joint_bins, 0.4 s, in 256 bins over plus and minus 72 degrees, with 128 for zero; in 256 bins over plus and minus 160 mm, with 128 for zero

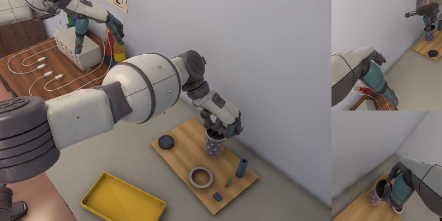R joints -33 141 54 75 70 -74 96, 953 -410 119, 3 -4 -100, 56 -82 5, 3, tips 24 41 133, 27 73 136, 9 55 80. L joints 116 23 -55 116 53 -115 70, 693 -26 275, 0 0 -100, -100 0 0, 119, tips 21 14 152, 30 -130 154, 6 -130 154. Torso joints 277. Camera 588 -840 809, 26 62 -74, 92 -39 0

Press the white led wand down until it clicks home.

128 128 128 128 128 128 128 6 128 129 128 128 129 128 128 127 135 128 128 128 128 128 128 128 255 128 128 128 128 128 128 128 128 128 128
